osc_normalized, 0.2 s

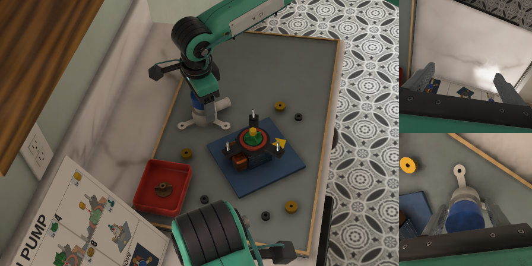R 673 -332 54, 0 0 -100, 52 -85 0, 70. L 574 184 210, 0 0 -100, 0 100 0, 110. Base. Camera 495 464 980, 15 -60 -78, -99 -11 -10

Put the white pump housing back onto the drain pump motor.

[0.002, 0.003, -0.052, 0.000, 0.000, 0.000, -0.27, 0.000, 0.000, 0.000, 0.000, 0.000, 0.000, -1.00, 0.000, 0.000, 0.000]
